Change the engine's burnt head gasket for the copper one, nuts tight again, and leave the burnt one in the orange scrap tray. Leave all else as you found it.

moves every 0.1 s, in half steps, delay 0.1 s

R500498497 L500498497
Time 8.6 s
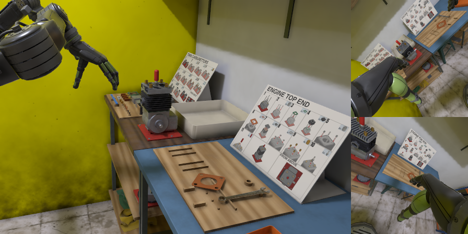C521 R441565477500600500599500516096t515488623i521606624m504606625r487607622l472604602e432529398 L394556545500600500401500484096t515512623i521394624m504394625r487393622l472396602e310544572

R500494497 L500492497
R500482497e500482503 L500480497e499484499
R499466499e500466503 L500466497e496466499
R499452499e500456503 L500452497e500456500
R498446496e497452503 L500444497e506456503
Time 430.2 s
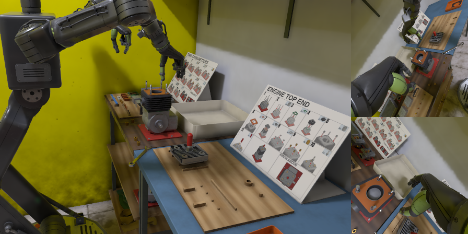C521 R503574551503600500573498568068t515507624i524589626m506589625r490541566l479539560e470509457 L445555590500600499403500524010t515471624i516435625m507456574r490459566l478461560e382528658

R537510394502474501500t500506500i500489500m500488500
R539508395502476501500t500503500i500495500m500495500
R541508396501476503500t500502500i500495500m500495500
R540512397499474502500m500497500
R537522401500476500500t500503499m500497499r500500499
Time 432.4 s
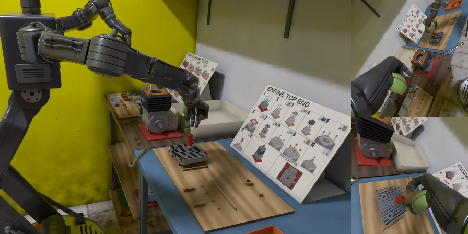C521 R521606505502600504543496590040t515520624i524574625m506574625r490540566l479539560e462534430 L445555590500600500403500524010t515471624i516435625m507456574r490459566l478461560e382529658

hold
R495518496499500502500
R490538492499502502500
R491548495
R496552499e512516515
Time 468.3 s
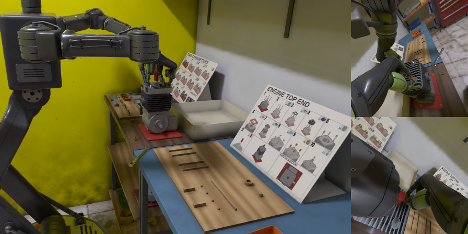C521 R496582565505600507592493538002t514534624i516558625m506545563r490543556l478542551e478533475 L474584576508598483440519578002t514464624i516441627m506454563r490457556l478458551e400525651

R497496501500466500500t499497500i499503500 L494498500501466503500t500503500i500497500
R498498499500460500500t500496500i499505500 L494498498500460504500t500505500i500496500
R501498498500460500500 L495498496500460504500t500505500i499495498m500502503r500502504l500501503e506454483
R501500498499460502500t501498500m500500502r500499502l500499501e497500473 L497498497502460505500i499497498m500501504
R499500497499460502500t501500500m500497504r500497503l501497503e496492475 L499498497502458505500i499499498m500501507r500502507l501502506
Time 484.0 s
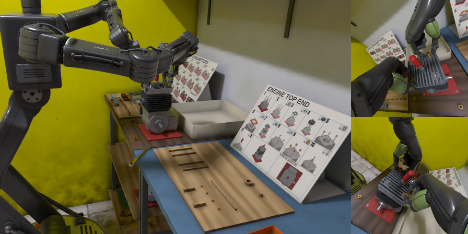C521 R496582565493600505466493594009t515530624i515564625m507544574r490541566l478539559e477549474 L474584574509600498412507453008t515469624i515436625m506457574r490460566l479461559e417513633

R496498499502550501500e497492461 L497496501498562499500
R498498499500530500500 L498498499498536499500
L498498499500512500500
hold
hold
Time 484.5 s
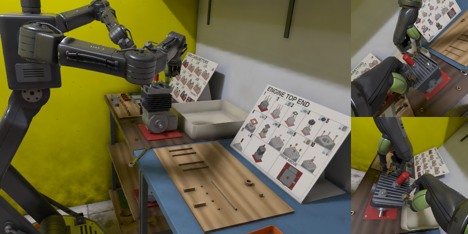C521 R496582565495600507496493600009t515530624i515564625m507544574r490541566l478539559e477547468 L473584575508600495401507490008t515469624i515436625m506457574r490460566l479461559e410514640

R496498499 L498498499
hold
hold
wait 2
Rt500504500i500497500 Lt500495500i500504500
hold
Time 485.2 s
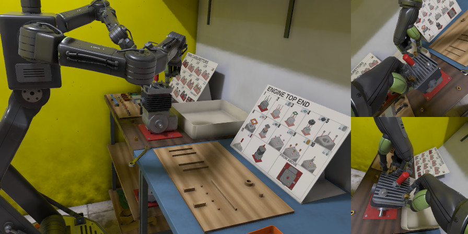C521 R496582565495600507496493600008t515531624i515563625m507544574r490541566l478539559e477547468 L474584575508600495401507490007t515468624i515437625m506457574r490460566l479461559e411514640

R498498499t500504500i500496500 Li500504500
R498498499500504500500t500504500i500496500 L496498499501504498500t500496500i500505500
R498498499500520500500t500499500 L496498499501516498500t500498499i500503499
R496498499501538498500t499500500i500499500 L497498501500532496500t501493498i501507498m500500498r500499498l500500499
R496498499501558498500t500505498i501496498m500500499 L497498501498548493500t501489496i502512496m500500497r500500497l500500497e464504529
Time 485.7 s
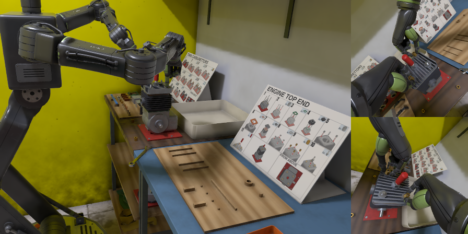C521 R496582565496600508511493599004t515533625i516560626m507544574r490541566l478539559e477547465 L474584575509599494400509502002t515465624i516440625m506456574r490460566l479461559e408515643

R494498498500572500500t501511497i502491497m500500497r500500497l501500498e497510490 L496498500498560493500t501488496i502512496m500500497l501500497
R494498500500572500500t502513496i502488496e495538507 L496498500498560493500t501488496i502513496m500500497r500500497
R496496500502560501500m500500497r500500497l501500497e496542522 L498498499498550495500i502513495m500500497r500500497l501499497
R497496501502548501500m500500497r500500497e498530523 L496498499498540495500m500500497e491472495
R496498499500542500500m500500497l501500498 L496498500498534495500m500500497r500500497l500500498
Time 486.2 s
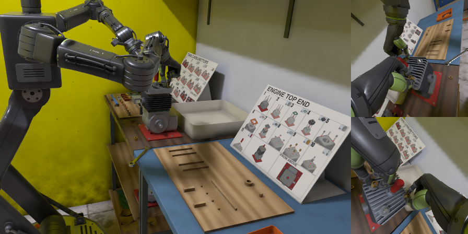C521 R496582565501600510564492576001t514535624i516558625m507544570r490540562l479539556e476553466 L473584575510599488414515549000t515463624i516440625m507456569r490460561l479460555e401511646

R496496499498542499500m500500497r500500497l500500498 L498498499498534495500m500500497r500500497l500500498e498494499
R496498500498544499500 L500496500498536495500e500534513
R496498500500546500500m500500497r500501497l500500498 L498498499499538497500m500500497r499499498l500499498e499576525
R496498500500550500500 L498498499500542500500
R497498501500538500500t503512496m500500497r500501497l500501498 L498496499498534499500
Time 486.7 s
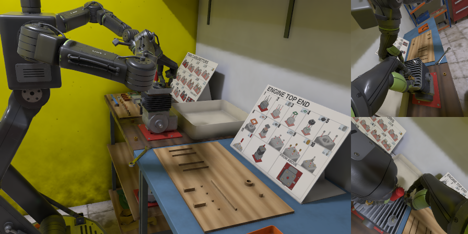C521 R496582565504600508590492542001t514535624i516558625m507544566r490541559l479540553e476554475 L474584576507598484436517575000t515463624i516440625m507456565r490459557l479460552e400522650

R497496501500516500500 Lm500499498r500499499l500499499
Rm500501498r500501498l500501498
hold
Lr500498499
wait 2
L497496497
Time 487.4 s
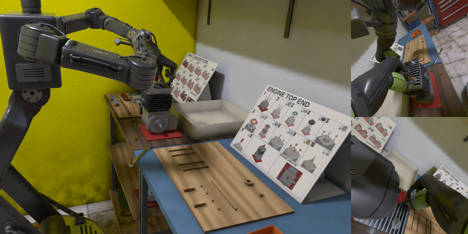C521 R496582565505600508593493536002t514535624i516558625m507545563r490542556l478541551e476554477 L474584576506598483441518579001t515463624i516440625m507455563r490457556l478459551e400525650

L497494497
hold
Rt504513496i501491496m500500499r499501500l500501500
hold
Rt503509498i501493498r500501500 Lt501492497i502509497
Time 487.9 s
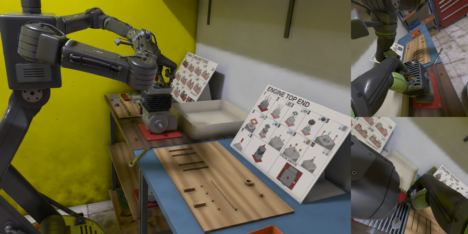C521 R496582565505600508593493536002t514535624i516558624m507545563r490543556l478542551e476554477 L474584575506598483441518579001t515464624i516440625m507455563r490457556l478459551e400525650

R498496499500498500500t501503500i500498500m500500501r501500500l500499500 L497496497500498500500t500498499i500503499
R498496499500492500500t500499500i500501500m500500501r501499500 L496496499500492500500t500501500i500499500
R498496499500478500500t500497500i500503500r500499500 L496496499501478498500t500503500i499496500
R498498499500466500500 L496498499502466501500i500497500
R499498497500460500500 L497498497501462503500e501448485
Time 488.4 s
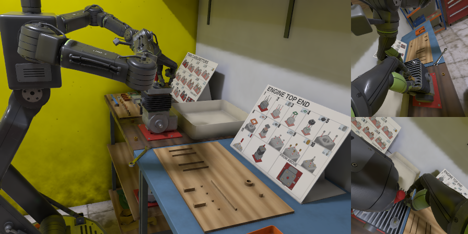C521 R496582565504600508586492550006t513531624i516561625m507545564r490542556l478541551e476553474 L473584575509598484430518569006t514467624i515437625m507455563r490457556l478459551e400518649

R501498496500460500500m500500502r500499502l501500501 L497498497501462503500t500502500i500501500m500500502r500501502l500501501e506466485
R501498496502462501500t501499500i499501500l501499505 L497500497502460505500i500501500m500502504r500502504l500501503
R499498497502460501500i499502500m500498505r500499506l501499504 L497498497502460505500t501502500i499500500m500503506r500501503l500501503
R498500499500460500500m499499504r500499504e499490478 L499498497502460505500m500501506r500503504l501502503
R498500499500450500500t501500500m500498505l500500502e503468480 L499498497502448505500r500502503l501502503
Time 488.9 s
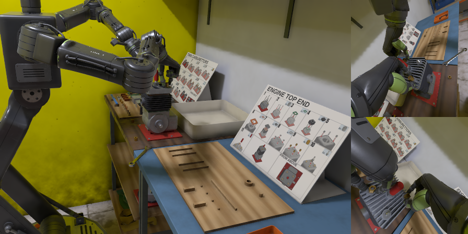C521 R496582565501600509562492578008t514530624i515563625m507544568r491540561l479540555e476552466 L473584575510599489409513539007t515469624i515437625m507458569r490459560l478460554e401514647

R498498499499434502500m500498504r500500502e504460482 L499498497502432507500m499499503
R501496496500424500500m500499504l500500502 L499498497501422509500i500501500r500500502
R503496499500420500500r500500502 L499498497500420506500l500499501
R500498500500418500500r500500502l500500502 L499498497501420503500m500500502r500500502l500499502e563490440
R497498501502416501500m500501501 L498498499499416502500l500499503
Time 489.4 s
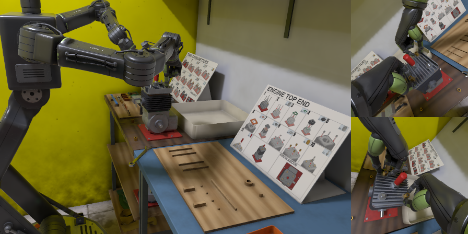C521 R497582565495600507497493600007t515530624i515564625m507542573r491540564l478539558e477548468 L473584575509600496405508471008t515469624i515437626m506457572r490461563l479461557e414514636

R497498501500408500500r500500502 L496498499499406502500m500500502r500500502l500500502e568496419
R497498503500402500500m500501501l501500501 L496500499499402502500
R497496503500412500500 L497500497502412501500r500499501
R497498501500432500500 L496500499501430503500r500499501e537510441
R496498500500462500500 L496498499499462502500
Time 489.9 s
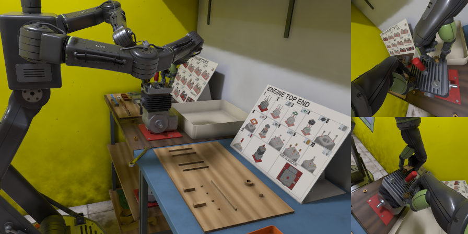C521 R497582566491600502426492567008t515530624i515564625m507543574r491540566l479539559e477546492 L474584574508600503456506411007t515469624i515437625m506457574r490460565l478461559e429515617

hold
hold
hold
hold
R498498499
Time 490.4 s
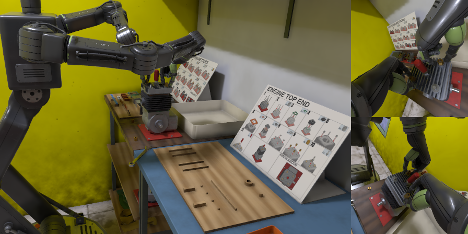C521 R496582565491600501423493563008t515530624i515564625m507543574r491540566l479539559e476546495 L473584574508600503460506409007t515469624i515437625m506457574r490460566l478461559e430515616

L499500502
L499502502
hold
hold
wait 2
R498498499500502500500 L497498501500504500500
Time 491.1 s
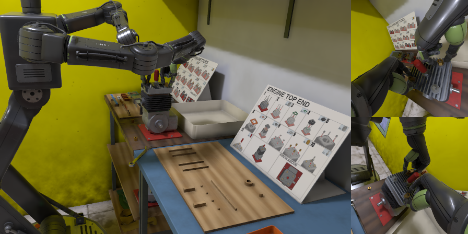C521 R497582566492600501423493563008t515530624i515564625m507543574r491540566l479539559e476546495 L474585575508600503460506409007t515469624i515437625m506457574r490460566l478461559e430515616

R498498499500512500500 L497498501500516500500
R496498499501524498500 L497496501501530498500
R496498499501544498500e506512443 L496496500501554498500
R497498497500560500500 L496498500500576500500
R495498496500566500500 L497498501500584500500e448494571
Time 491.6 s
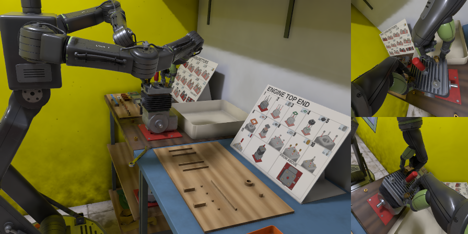C521 R497582565493600503441493581008t515530624i515564625m507543574r491540566l479539559e477548482 L474584575509600501433507426007t515469624i515437625m506457574r490460566l478461559e424514625

R494498500500566500500 L497498501500582500500
R496496500502558501500 L497498501500572500500
R498498499502544501500e497494461 L497498501498558499500
R498498499500524500500 L499498502499532497500
R498496499500508500500
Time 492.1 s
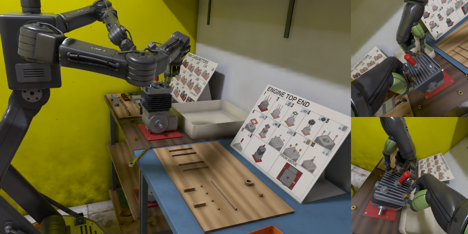C521 R496582565494600507488493599008t515530624i515564625m507543574r491540566l479539559e477548469 L474584575508600495402507482007t515469624i515437625m506457574r490460566l478461559e412515639

L499498497500500500500
hold
hold
hold
hold
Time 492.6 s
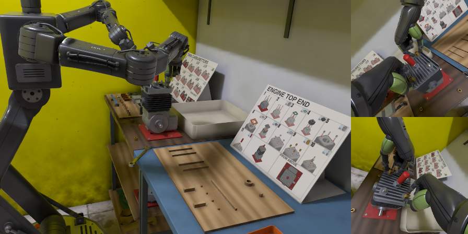C521 R496582565494600507490492599008t515530624i515564625m507543574r491540566l479539559e477548469 L474584575508600495402507484007t515469624i515437625m506457574r490460566l478461559e412515639

L496498499
L496498499
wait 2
Rt500505500i500496500 Lt500497501i501505500
hold
R496498499500502500500t500505500i501496500 Lt500496500i501505500
R496498499500506500500t500499500i501496500 L497498501500504500500t500494500i500500499
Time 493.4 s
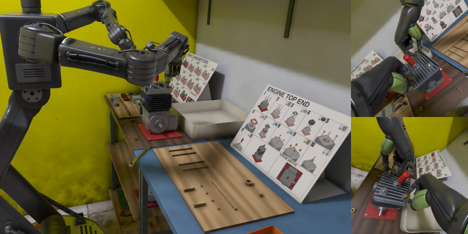C521 R496582565494600507490493599003t515534625i516560625m507543574r491540566l479539559e477548469 L474584575508600495402507484004t515467625i516440626m506457574r490460566l478461559e412515639

R496498499501520498500t500499500i500497500 L496498500500518500500e488500509
R496498499501538498500t500505499i500496499 L496498500501534498500t500498499i500505499
R497498497500558500500t501511497i501492497m500500497r499500497l500500498 L497498501500550494500t500495498i501511498m500500499r500500499l501500499e464504529
R496498499500572500500t502514495i502488495e495510483 L497498501499560491500t500490496i502516496m500500497r500500497l501500497
R496498500500574500500t502513496m500500497r500500497l500500497e494538504 L496498500498562493500t500488496i503516495
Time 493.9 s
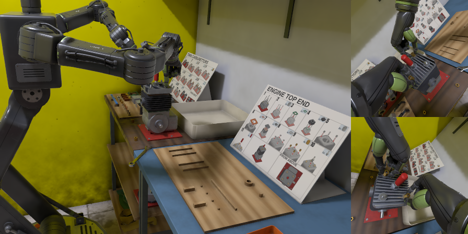C521 R496582565497600508524493597001t515535624i516559625m507543572r490540564l479540558e476547464 L474584575509599493401510514001t516465624i516441626m506457573r490460565l479461559e404515645

R497498501500562500500i502487495m500500497r500500497e495546519 L496500500498550495500m500500497r500500497
R498496499500548500500m500500497l501501498e495542524 L496498500498540495500m500500497r500500497l501500498e486484503
R496496499500542500500t502513496i502488496m500500497r500500497l501501498 L496498500497534497500m500500497l501499498e495470492
R496498499500540500500m500500497r500500497l500501498 L496500499497534497500m500500497r500500497l500499498
R496498499500540500500 L498498499498534495500m500500497r500500497l500500498
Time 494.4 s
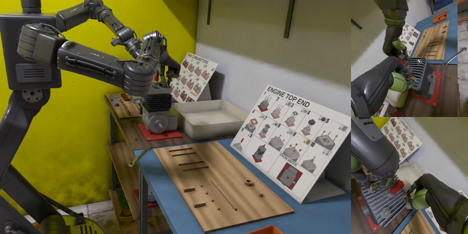C521 R496582565501600509569493572001t514535624i516558625m507544568r490540560l479540555e475556469 L473584575510599487417515553000t515464624i516441626m506457568r491460561l480460555e400510646

R496498500500542500500m500500497r500501497l500500498 L500498500500534496500e498540516
R496498500498546499500 L500498500499538497500t503489496m500500497r499499498l500499498
R497498501498546499500m500500497l500501498 L498498499498540499500e502594522
R498498499500534500500 L498498499500530500500
Rt503513496m500501498r500501499 Lt501488496m500499498r500499499l500499499
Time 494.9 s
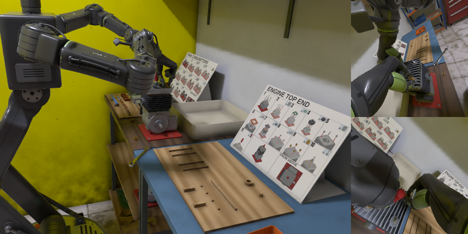C521 R496582565505600508592493539001t514535624i516558625m507544564r490541557l478541552e476556477 L474584575507598483439518577000t515464624i517441626m506456564r490459558l479459552e400525650

hold
hold
R498496499501498498500t503512496i502489496r499501500 L496498499t501490497i501513495r500499499
R498496499501492498500t501505499i501495499 L496498499500494500500t501496499i501506498
R498496499500480500500t500499500i500501500r500499500 L496498499500478500500t500501500i500499500r500501500
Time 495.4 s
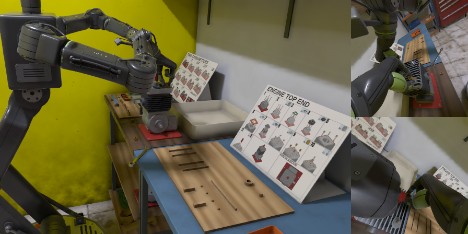C521 R496582565505600508593492537001t515535624i516558625m507545563r490542556l478542551e476556477 L474584575506598483440517578001t515464624i516441626m506455563r490458556l478458551e400525650

R498496499500466500500t500498500i500503500r501499500 L496498499500466500500t500503500i500498500r500501501
R498498499500460500500t500497500i500504500 L496498499502462501500t501505500i500496500e500450487
R501498498500460500500i499503500 L495498496503460503500e504466489
R501498498500458500500i500501500 L495498496502458505500
R501498498500458500500t500498500i499500500m500499505r500499504l501498502 L499498497500456504500t500502500
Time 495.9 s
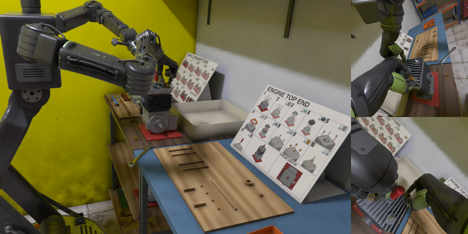C521 R496582565503600509575492565007t515532625i516563625m507545562r491541556l478542551e475556469 L473584575510599487418515556008t515469624i516437626m506455563r490459557l478458551e400515648

R499500497500458500500l501498503 L499498497500456504500t500502500
R498500499499444502500e503474475 L499500497502444507500t500501500i500499500m500500501l500500501
R498498499499426502500m499500505r499500503l500499502e506454477 L499498497504426508500t500499500m500501503r500500502
R501494496502420501500m499500505r499501503l500499503 L500498496502418507500i499499499l500501501
R503496497502418501500m500500505r499500504l500499503 L500498496500416504500i499500499m500500502l500500501e566492441
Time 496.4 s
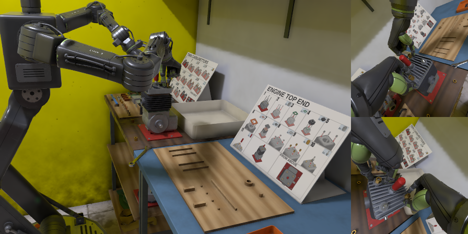C521 R496582565498600508530493595008t514530625i515563625m506543569r490540561l479539555e476550465 L473584575509599493400509504009t515469624i516435626m506456565r490459558l478458552e409517643

R500498500500416500500i500501500m500500502r500501503 L500498496499416504500t500500501m500500502r500501504l500500502
R499498502500410500500m500500502r500500502l500500502 L499498497499410502500i500501500m500502504r500501504l501502503e568490425
R497498503500402500500m500500502r500500502 L496500499501402503500i500501500m500500507r500500504l500501503
R497496503500404500500 L496498499502406501500m500500506r500499503
R497496503500418500500l500500501 L494498498500418500500r500500502l500500502e546512432
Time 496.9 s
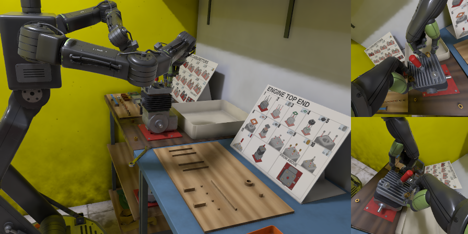C521 R496582565492600504448493585008t514530625i515564626m506543574r490540566l478539559e477549485 L474584575509600500432507427008t515469625i516436625m506457571r490460563l478460556e426516623

R495498502501444498500i500499500 L494498498499442502500t500501500m500500502r500500502
R494498500501474498500 L496498499499474502500l500500502
R497498497 Ll500500502
Lr500500501
Ll501501501
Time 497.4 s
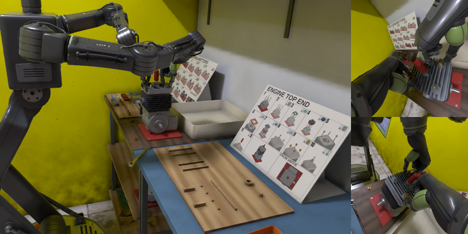C521 R496582565492600501422493563008t514530625i515563626m507543574r490540566l478539559e476546494 L473584575508600503460506408009t515470625i516436625m506457574r490459565l478460559e430517617

Ll501501501
hold
R500500500 L499500502
hold
L498498499
hold
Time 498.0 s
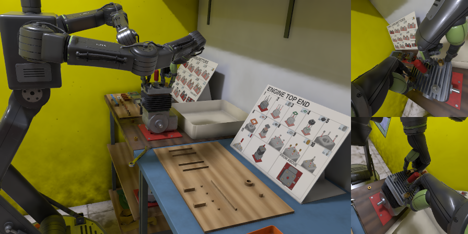C521 R497582566492600501423493563008t514530625i515563626m507543574r490540566l478539559e476546495 L474584575508600503460506409009t515470625i516436625m506457574r490460566l479461560e430518617

hold
hold
R496498499500504500500 L497498501500504500500
R496498499500514500500 L497498501500516500500
R496498499500528500500 L497498501500532500500
R496498499500548500500e507510441 L496498499500556500500
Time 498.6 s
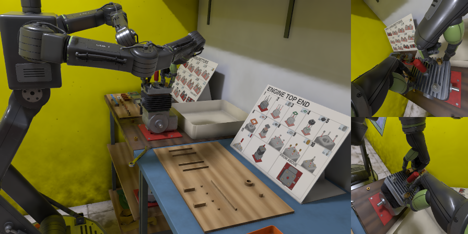C521 R497582565492600502430493571008t514530625i515563626m507543574r490540566l478539559e477548490 L474584575508600502449506414009t515470625i516436625m506457574r490460566l479461560e428517620

R496498499500566500500 L496498500501576498500e456488561
R494498498500574500500 L497498501501586498500
R494496498501574498500 L497498501500586500500e438498575
R496496499503564499500 L497498503500574500500
R498498499502550501500 L497498503501558498500
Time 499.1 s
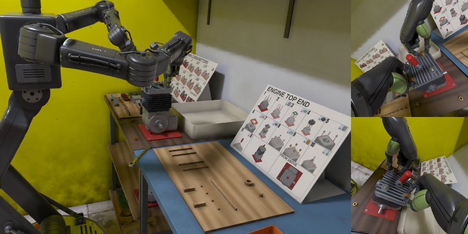C521 R496582565495600507487493599008t514530625i515563626m507543574r490540566l478539559e477550470 L473584575508600496404507472009t515470625i516436625m506457574r490460566l479461560e414515637

R498500499501528503500 L499498502498534499500
hold
R498498499 L499498497500500500500
L499498497
hold
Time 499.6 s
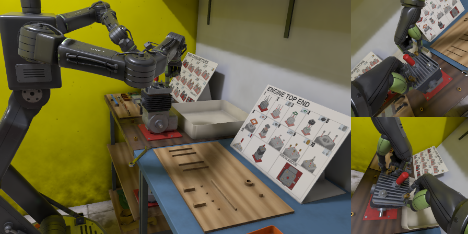C521 R496582565495600508499492600008t514530625i515563626m507543574r490540566l478539559e476550468 L474584575508600495401507487009t515470625i516436625m506457574r490460566l479461560e411516640

hold
R496496499
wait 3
Rt500506500i500495500 Lt500494500i500505500
hold
Ri501494500 Lt500494500i500505500
R498498499498504499500t500501499i500498499 L498498499500504500500t500499500i501505500
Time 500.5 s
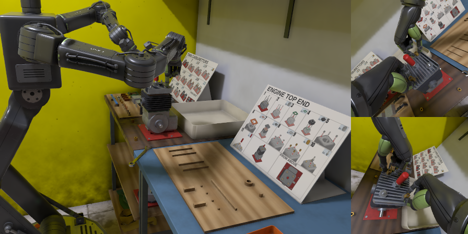C521 R496582565495600508499492600003t514534625i515560626m507543574r490540566l478539559e476549467 L474584575508600495401507486003t515466625i516440626m506457574r490460566l479461560e411516640

R498498499498520499500t501506498i501494498m500500499r500500499 L498498499501516498500t500496499i500503499
R496498499501538498500t502511496i502489496m500500497r500500497l501501498 L497498501500532496500t500491497i501508497m500499499r500500498l500499499e475502521
R494498498501558498500t502514496i502487496l501501497e495508483 L496500500498552493500t501486495i502511496m500500497r500500497l501500497
R494498498500574500500t502513496m500500497r500500497e493536502 L496498500499566491500t501486495i502512496l501500497
R496498500500572500500i502487495m500500497r500500497l501501498e492550516 L497498501498564493500i502513495m500500497r500500497l501500497
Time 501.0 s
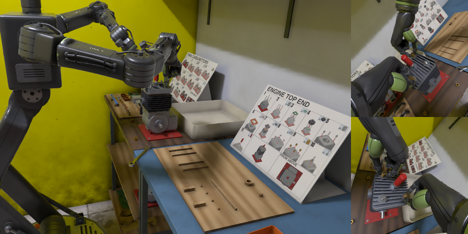C521 R496582565498600508533493594000t514536624i516559626m507543572r490540563l479540557e475552465 L474584575509599492402511517000t516464624i516441626m507456572r490460564l479461558e403517646

R496498500500558500500t502511496m500500497r500500497l501501498 L498498499498552495500i502514495m500500497r500500497l500500497e480482508
R496498499500548500500m500500497r500500497l500500498 L498498499498540495500t500488496m500500497e490476498
R496498499500542500500t503512496i502488496m500500497r500500497l500500498 L498498499498536495500m500500497r500500497l500500498
R496496499500542500500 L498498499498536495500
R496496500500544500500m500500497r500501497l500501498 L500498500498538495500m500500497r499500497l500499498e498534512
